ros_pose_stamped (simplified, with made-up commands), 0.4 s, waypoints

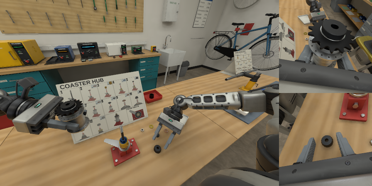R 280 -229 50, -27 72 -64, 93 36 0, 50. L 390 43 235, -37 -85 -37, -92 40 0, 48. Base. Camera 119 -40 474, 74 -38 -56, -45 -89 0
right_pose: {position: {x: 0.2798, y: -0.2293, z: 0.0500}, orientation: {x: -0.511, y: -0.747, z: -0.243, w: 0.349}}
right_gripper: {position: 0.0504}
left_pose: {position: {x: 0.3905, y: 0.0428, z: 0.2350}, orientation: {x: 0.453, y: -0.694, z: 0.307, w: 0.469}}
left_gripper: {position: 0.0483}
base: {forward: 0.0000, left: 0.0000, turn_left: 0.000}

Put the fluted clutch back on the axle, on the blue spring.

right_pose: {position: {x: 0.2744, y: -0.2175, z: 0.0155}, orientation: {x: -0.513, y: -0.747, z: -0.238, w: 0.349}}
left_pose: {position: {x: 0.3902, y: 0.0432, z: 0.2364}, orientation: {x: 0.452, y: -0.694, z: 0.308, w: 0.469}}
left_gripper: {position: 0.0382}
base: {forward: -0.0002, left: 0.0000, turn_left: 0.000}
